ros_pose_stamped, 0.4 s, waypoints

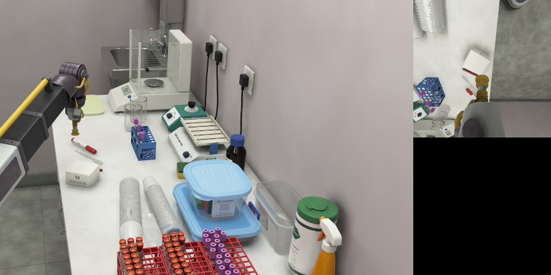R 698 143 189, 0 0 -100, -86 51 0, 40. Camera -463 -860 913, 82 39 -43, 46 -88 7
pose: {position: {x: 0.6979, y: 0.1433, z: 0.1894}, orientation: {x: 0.495, y: -0.869, z: -0.001, w: 0.000}}
gripper: {position: 0.0400}

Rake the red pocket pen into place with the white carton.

finished: true
